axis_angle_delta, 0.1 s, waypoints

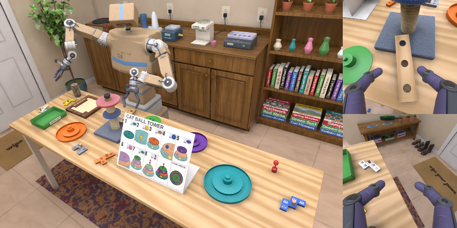R 415 -507 928, 66 -38 -65, -50 -87 0, 59, tips 0 -38 146, 0 38 146. L 371 230 841, 64 19 -74, 28 -96 0, 70, tips 0 43 146, 0 -43 147. Base. Camera 1372 1300 1754, -66 -48 -58, -54 84 -8

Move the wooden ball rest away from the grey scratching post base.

right position: 0.0 0.0 0.0; rotation: 0.55 0.83 0.06 0.1; gripper: 6.0; thumb: 0.0 0.0 0.0; index: 0.0 0.0 0.0
left position: -0.5 -1.5 -0.2; rotation: -0.31 0.92 -0.25 1.3; gripper: 7.0; thumb: 0.0 0.0 0.0; index: 0.0 -0.1 0.0
base: 0.0 0.0 0.0
